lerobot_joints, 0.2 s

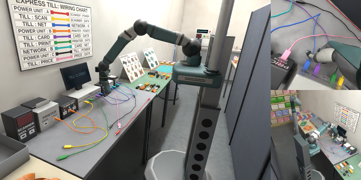R joints -10 66 77 37 -152, 646 71 843, 57 -19 -80, -76 25 -60, 0, tips 54 53 113, 20 45 120, 5 37 70. Torso joints 752. Base. Camera 107 1126 1343, 24 -90 -36, -96 -28 5
{"j1.pos": -9.7, "j2.pos": 65.9, "j3.pos": 77.4, "j4.pos": 36.9, "j5.pos": -152.3, "grip.pos": 0, "thumb_x.pos": 53.7, "thumb_y.pos": 53.1, "thumb_z.pos": 113.1, "index_x.pos": 20.3, "index_y.pos": 45.0, "index_z.pos": 119.7, "middle_x.pos": 5.5, "middle_y.pos": 36.6, "middle_z.pos": 70.3, "t1.pos": 751.7, "forward.pos": 0.0, "left.pos": 0.0, "turn_left.pos": 0.0}

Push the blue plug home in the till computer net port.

{"j1.pos": -9.4, "j2.pos": 66.9, "j3.pos": 75.9, "j4.pos": 37.3, "j5.pos": -152.7, "grip.pos": 0, "thumb_x.pos": 53.8, "thumb_y.pos": 53.1, "thumb_z.pos": 113.5, "index_x.pos": 20.7, "index_y.pos": 44.6, "index_z.pos": 119.4, "middle_x.pos": 5.2, "middle_y.pos": 36.7, "middle_z.pos": 70.3, "t1.pos": 751.7, "forward.pos": 0.1, "left.pos": 0.0, "turn_left.pos": 0.0}
